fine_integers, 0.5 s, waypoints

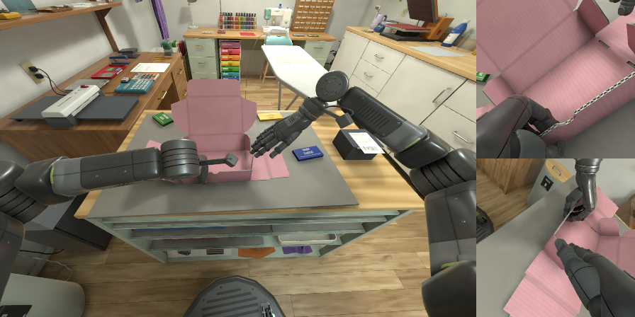R 496 -233 93, 0 -13 -99, 1 99 -13, 30, tips 56 104 74, 26 144 97, 4 153 102, -18 145 97, -40 123 86. L 463 42 27, -9 0 -100, -99 4 9, 0, tips 18 -45 121, 22 -57 124, 6 -59 124, -12 -60 122, -27 -57 109. Base. Head -9 39. Camera 156 -13 468, 66 -12 -74, -16 -99 3
49590,-23303,9327,-175,-31344,2081,2956,5580,10403,7387,2640,14371,9708,419,15345,10176,-1806,14504,9743,-3991,12269,8560,46265,4191,2664,21303,-22184,-1045,0,1784,-4527,12054,2203,-5739,12398,550,-5854,12362,-1194,-5955,12243,-2699,-5725,10875,0,0,0,-1591,6775

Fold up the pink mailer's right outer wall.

46491,-34716,5683,-930,-31439,-481,3017,5593,10419,7438,2673,14367,9606,387,15294,10224,-1826,14536,9693,-3986,12258,8556,46037,4152,1984,21287,-22128,-1225,0,2152,-7556,10139,1950,-3560,11310,490,-4735,11838,-1160,-5758,12149,-2675,-5615,10843,6,9,3,-1590,6775
